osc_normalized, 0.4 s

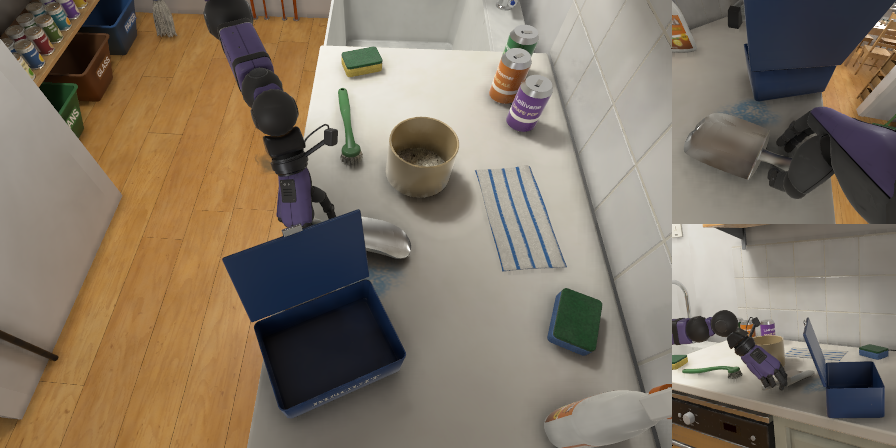R 436 268 30, -7 48 -87, 97 -17 -17, 33, tips 15 24 122, 24 71 123, 6 71 123, -9 31 78, -19 32 71. Base. Camera 849 342 710, -53 -7 -85, -10 99 -3

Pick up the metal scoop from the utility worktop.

[-0.010, 0.002, 0.000, -0.013, -0.061, 0.007, 0.30, 0.000, 0.000, 0.000, 0.000, 0.000, 0.000, 0.000, 0.000, 0.000, 0.000, 0.000, 0.000, 0.000, 0.000, 0.000, 0.000, 0.000, 0.000]
